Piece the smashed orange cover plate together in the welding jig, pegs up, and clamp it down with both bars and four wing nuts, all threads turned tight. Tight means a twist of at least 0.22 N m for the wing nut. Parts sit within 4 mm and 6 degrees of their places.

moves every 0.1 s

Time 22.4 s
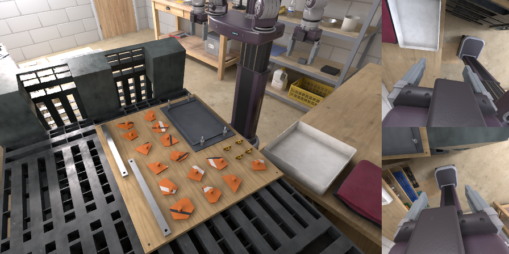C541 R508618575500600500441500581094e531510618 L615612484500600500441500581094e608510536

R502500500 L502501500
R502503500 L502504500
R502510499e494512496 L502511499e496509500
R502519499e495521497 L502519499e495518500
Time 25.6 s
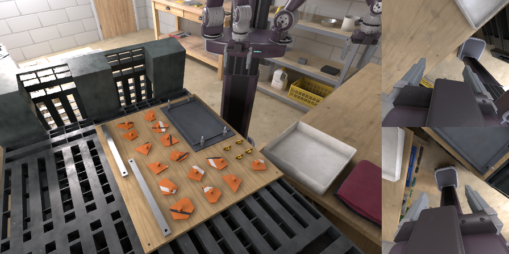C541 R551629505500600500403500524094e541520552 L691623504500600500403500523094e652521540

B504501510
B509500520
B514500533
B520501545
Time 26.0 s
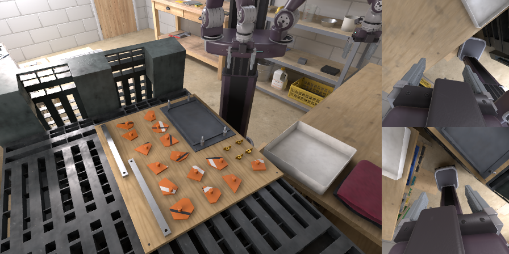C541 R556629499500600499401500516094e542521546 L696623509500600500401500516094e654521540

B525502555
B528502564
B531503571
B533503576
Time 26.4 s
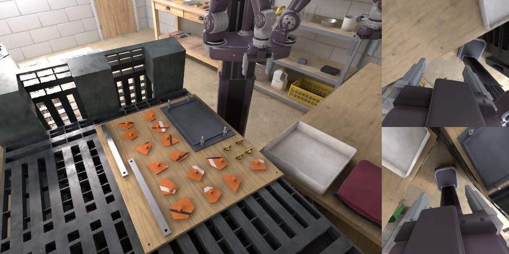C541 R570629486500600500400500500094e549521528 L706623519500600500400500500094e660521543

B534503578
B534503578
B533503577
B531502573
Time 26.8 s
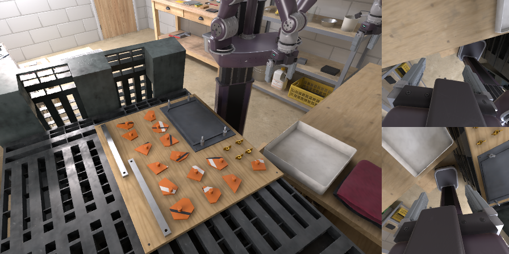C541 R595629471500600500403500475094e562521508 L718623537500600500403500474094e666521548

B528501567
B524501558
B520501548
B515501537
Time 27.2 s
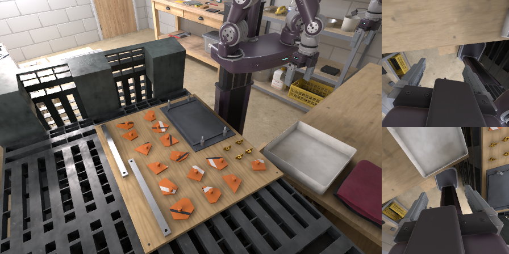C541 R612629465500600500409500459094e574521496 L723623550500600500409500459094e670520553

B510500525
B505500512
hold
hold
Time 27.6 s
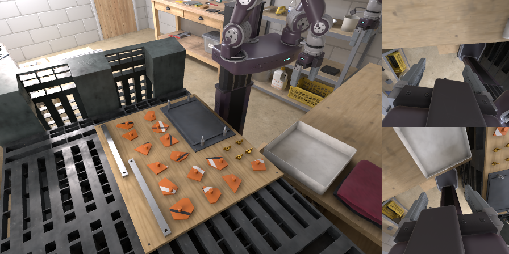C541 R616629464500600500410500456094e578521493 L724623554500600500410500456094e671520555

hold
hold
hold
hold
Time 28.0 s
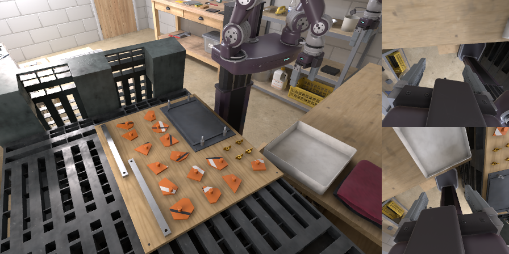C541 R616629464500600500410500456094e578521493 L724623553500600500410500456094e671521554

hold
hold
R497503498
R493509492
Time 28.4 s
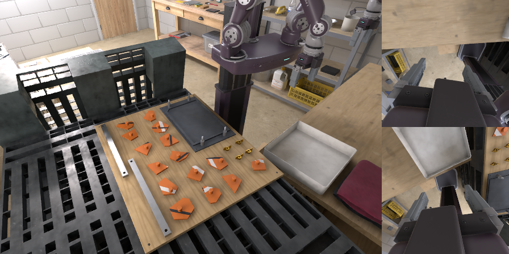C541 R615630463500600500410500456094e578521492 L724623553500600500410500456094e671520554

R486516484
R480522475500499500500
R471529465
R464533457499498500472
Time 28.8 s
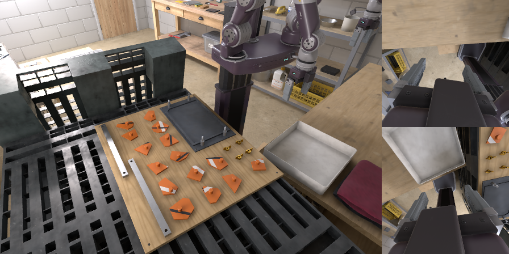C541 R605640451500600501411501455094e579525483 L724623553500600500410500456094e671521554

R458537451
R455539446498499500500
R453541444498498501500
R453540444498498501500
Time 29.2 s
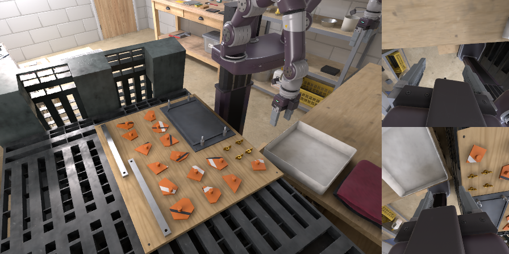C541 R586657428501600501412501453066e574537463 L724623553500600500410500456094e671521554

R456538448
R460535453498499500500
R467531462
R474526470498499501500
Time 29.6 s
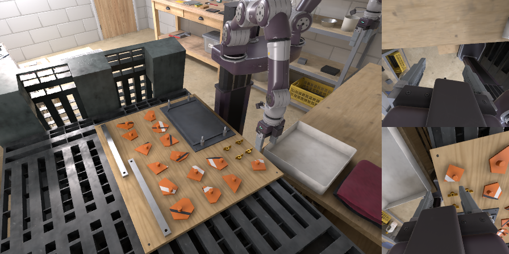C541 R570672410501600501413501452066e564553447 L724623553500600500410500456094e671521554

R483518480
R490511488
R496505495
hold
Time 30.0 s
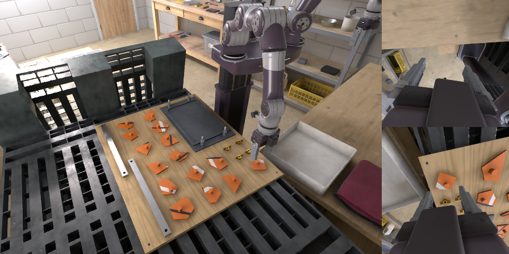C541 R566676405500600500413500451066e561560442 L724623553500600500410500456094e671521554

R500499501
hold
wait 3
R501498503
hold
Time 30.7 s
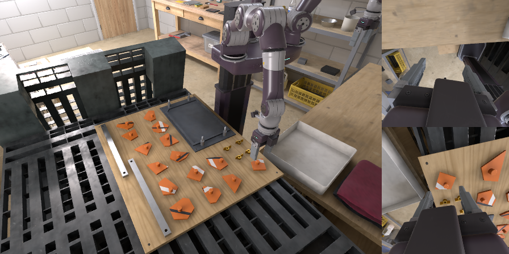C541 R566676405500600499413500451066e561560442 L724623553500600500410500456094e671521554

hold
hold
R499511502500499500464
R499522502
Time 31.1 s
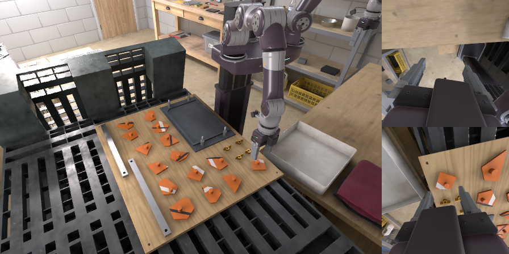C541 R565677405500600499413500451050e561561442 L724623553500600500410500456094e671521554

R499525502
R499522502
R499518502
R500514501
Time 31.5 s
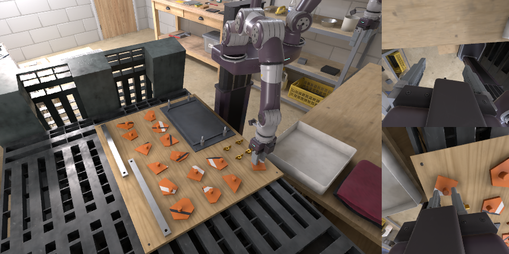C541 R565688406500600500413500450030e561569439 L724623553500600500410500456094e671521554

R500508501
hold
hold
R501499502500500500470
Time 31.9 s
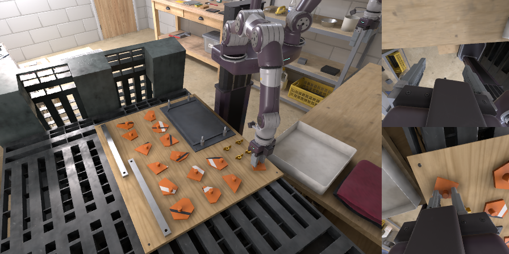C541 R565690405500600500413500450030e561571439 L724623553500600500410500456094e671521554

hold
hold
hold
hold
hold
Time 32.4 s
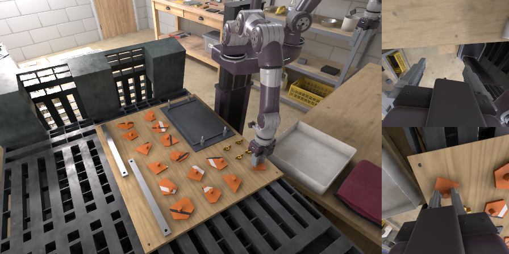C541 R565690406500600500413500450015e561571439 L724623553500600500410500456094e671521554

hold
hold
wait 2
R496489504500502500500
R491478507500505500500
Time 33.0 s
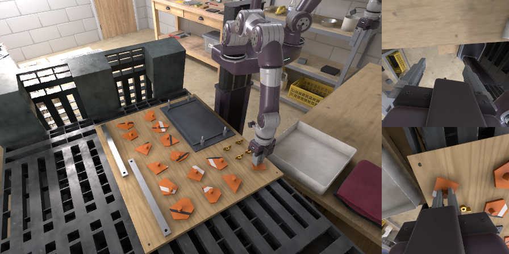C541 R564689406500600500413500451015e561570439 L724623553500600500410500456094e671521554

R482466512500509500500
R473459519500513500500
R463460526500518500500
R454467531501522501500
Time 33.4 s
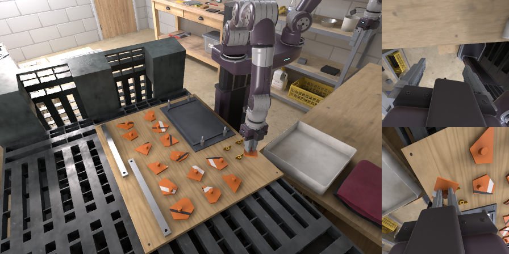C541 R554673413501600498405500468015e553554445 L724623553500600500410500456094e671521554

R446480536501526501500
R442492539501528500500
R441498541501529500500
R441500540501529501500
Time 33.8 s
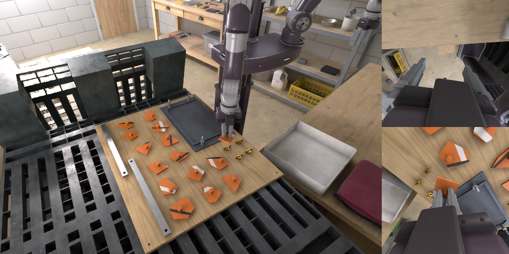C541 R531668429501600498400501507015e536546453 L724623553500600500410500456094e671521554

R444500538501527501500
R449503535501525501500
R458511530501521501500
R467521524501516501500
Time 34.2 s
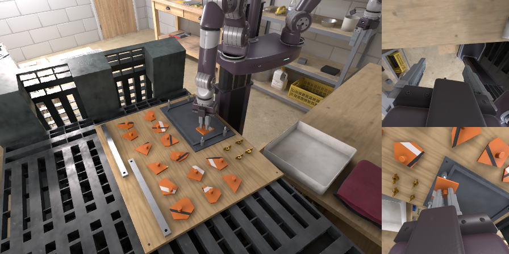C541 R510670443501600499409501541015e519546460 L724623553500600500410500456094e671521554

R478528516501511501500
R487530510500507501500
R494526506
R498519504
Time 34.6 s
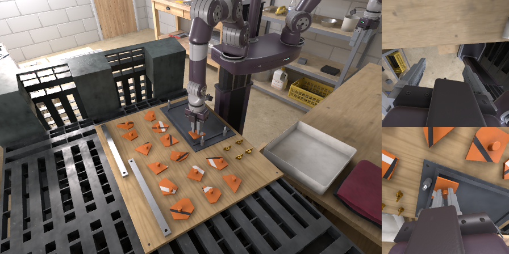C541 R503682447500600500414500551015e511557458 L724623553500600500410500456094e671521554

R500510502
hold
hold
hold
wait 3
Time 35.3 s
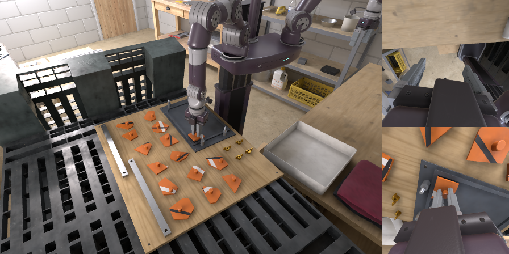C541 R503685447500600500414500551015e511559458 L724623553500600500410500456094e671521554

R501501503500501500500
R502503505
R502505504
R501506502
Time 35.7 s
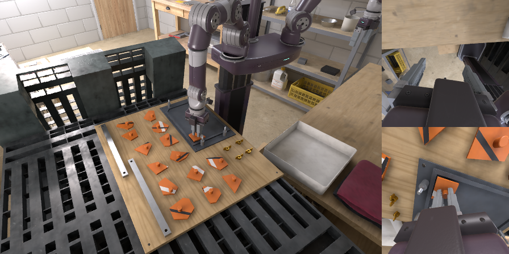C541 R503686448500600500415500552015e510561457 L724623553500600500410500456094e671521554

R500505500
R500502499
R500501500
hold
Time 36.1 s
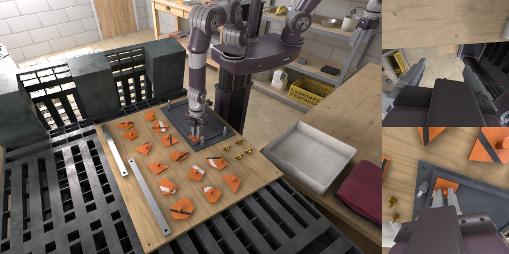C541 R503688448500600500415500552015e510562457 L724623553500600500410500456094e671521554

hold
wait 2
R500499501500500500510
R500499501500500500508
hold
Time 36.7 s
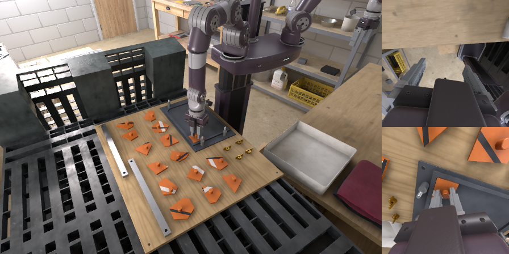C541 R503688448500600500415500552023e510562457 L724623553500600500410500456094e671521554

hold
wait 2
R501491502
R500482501e501484501 Le499500500
R495474501e501477506
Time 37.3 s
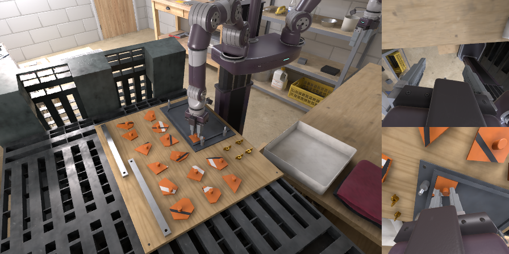C541 R503685448500600500415500552023e510559457 L724623553500600500410500456094e671521554

R488472500500502500540e499477511
R476478499499504500540e491485513
R465489499499505500524e483497511
R453496498500506500500
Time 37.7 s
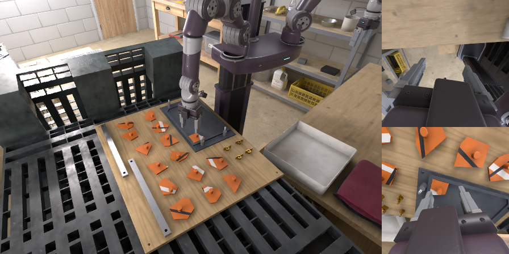C541 R493676447500600499417500556067e507552462 L724623553500600500410500456094e672520554

R446499497500507500500
R450499497500506500500
R459499499500505500500
R471499500500504501500
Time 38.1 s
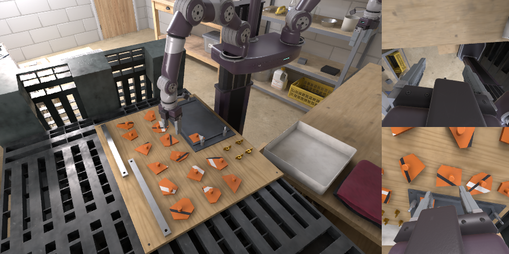C541 R473676446501600499422501563066e497557467 L723623553500600500410500456094e672520554

R483499500500503501500
R492499500
hold
hold
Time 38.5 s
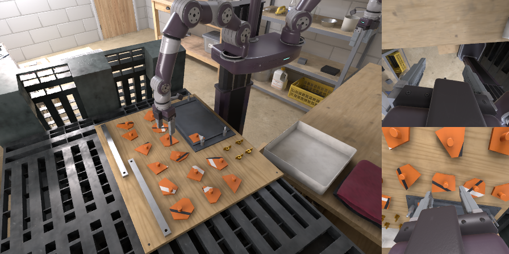C541 R468676446500600499424500565066e495558468 L724623553500600500410500456094e672520554

hold
hold
R500511502500500501464
R500522502
R500526501
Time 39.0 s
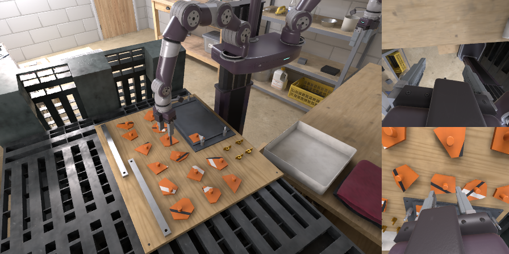C541 R468681446499600500424500565035e494562467 L724623553500600500410500456094e672520554

R499522501
R500518502
R500514502
R500508501
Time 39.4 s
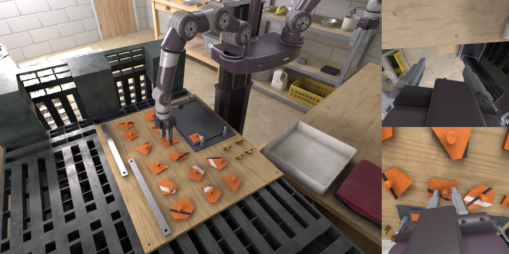C541 R467689446500600500424500565030e492569465 L724623553500600500410500456094e672520554

hold
hold
R501499502500500500470
hold
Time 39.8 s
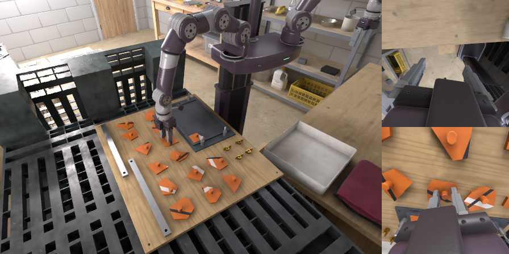C541 R467690446499600500424500565029e492570465 L724623553500600500410500456094e672520554

hold
hold
hold
hold
R504491502500503500500
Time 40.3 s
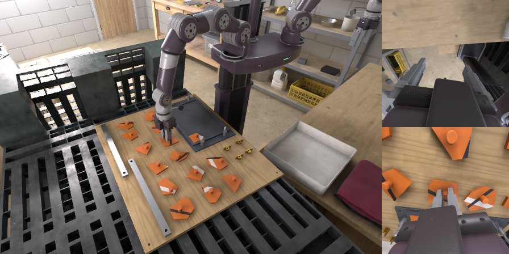C541 R467690446499600500424500565015e492570465 L724623553500600500410500456094e672520554

R510481504500508500500
R519473507500515500500
R527471509500522500500
R537478512500531500500
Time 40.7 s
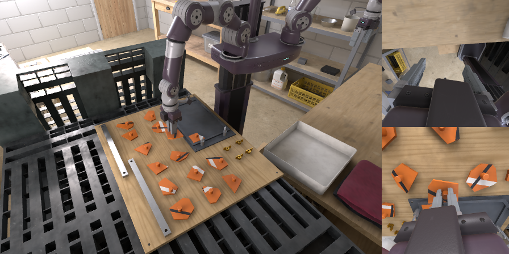C541 R474681448498600499439500579015e497559466 L724623553500600500410500456094e672520554

R546489515500538499500
R553496517500544498500
R557498518500548498500
R559499519500550499500
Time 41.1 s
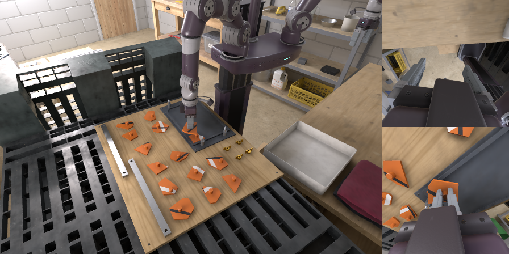C541 R499678454499600499505501600015e506552464 L724623553500600500410500456094e672520554

R559500519500550500500e529496485 Le499501499
R555501518500546500500e530500485
R551503516500542499500e531505485
R542510514499535499500e525513483
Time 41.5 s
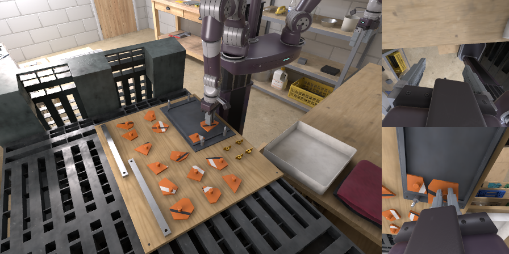C541 R521679461499600500565501576015e519552458 L724623553500600500410500456094e671521554

R532515512499528499500
R522515508500519499500
R514512505500511499500
R507507504499505500500
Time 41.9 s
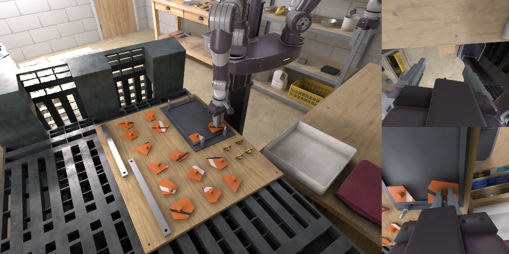C541 R530685463500600500581500558015e525559452 L724623553500600500410500456094e671521554

R502502503499502500500
hold
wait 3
R501499501
hold
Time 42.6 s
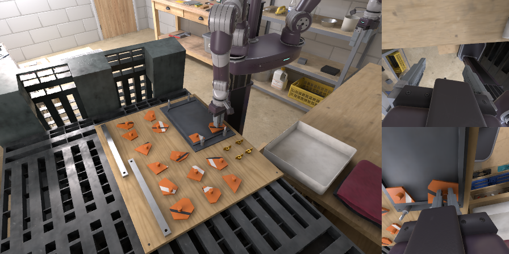C541 R530685463500600500582500558015e526560451 L724623553500600500410500456094e671521554

hold
hold
R501501500
R501503500
R501505500500499500500
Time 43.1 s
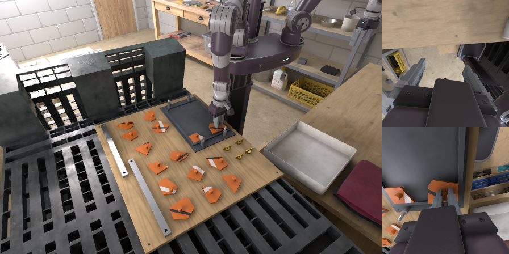C541 R530686463500600500582500558015e526561451 L724623553500600500410500456094e671521554

R501506501
R502504501
R503502501
hold
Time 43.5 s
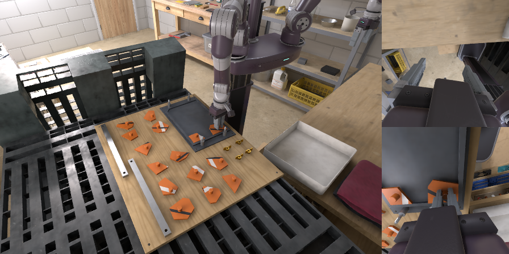C541 R531688463500600500581500558015e526563450 L724623553500600500410500456094e671521554

R502501502500500500500
hold
hold
hold
R501499501500500500510
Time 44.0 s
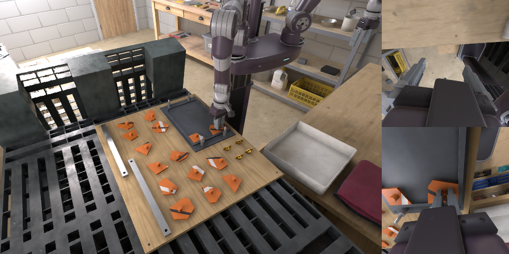C541 R531688463500600500581500558015e527563450 L724623553500600500410500456094e671521554

R501499501500500500508
hold
hold
R500500502
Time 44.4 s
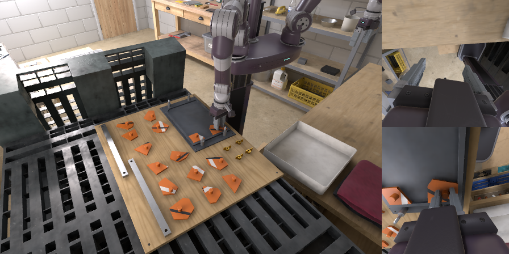C541 R531688462500600500581500558023e527563449 L724623553500600500410500456094e671521554

hold
hold
hold
R501490501
R500481500
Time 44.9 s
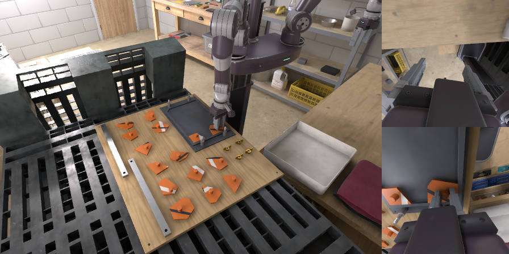C541 R531688463500600500581500558023e527562450 L724623553500600500410500456094e671521554

R498474497
R496472492
R492478482500501500500
R488488472500502499500
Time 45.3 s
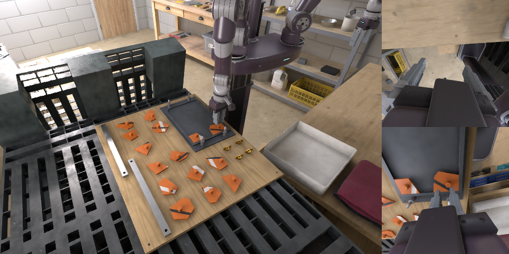C541 R529677459499600500582501558023e528550455 L724623553500600500410500456094e671521554

R483496460500502499500
R479499451500502500540
R477499444500502500540
R475498439499503500537
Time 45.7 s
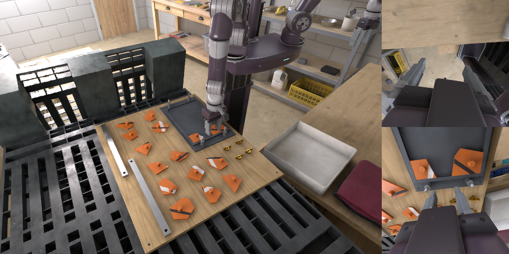C541 R520676439500600501583500555061e526551453 L724623553500600500410500456094e671521554

R473498437499503500500
R473499438499503501500
R475499442499502501500
R477499447498502500500
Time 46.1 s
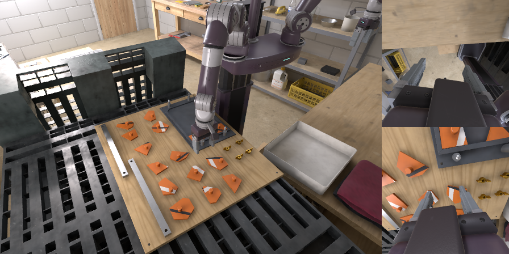C541 R508676412500600501586500552067e523560446 L724623553500600500410500456094e671521554

R481499456498502500500
R486499466
R491499478499501501500
R495499487
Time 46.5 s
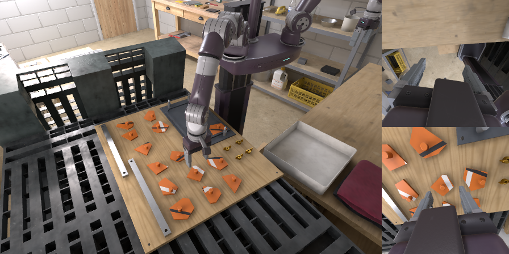C541 R501676397500600500587500550067e521569442 L724623553500600500410500456094e671521554

R498499495
hold
hold
hold
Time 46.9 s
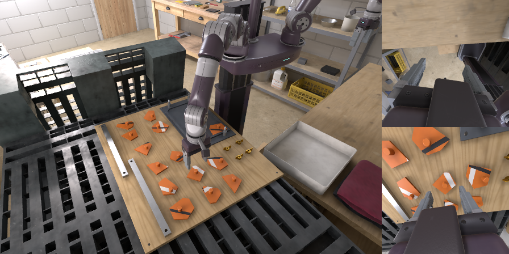C541 R500676396500600500587501549067e521570442 L724623553500600500410500456094e671521554

R500499501
hold
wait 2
R500511501500500500464
R500523501
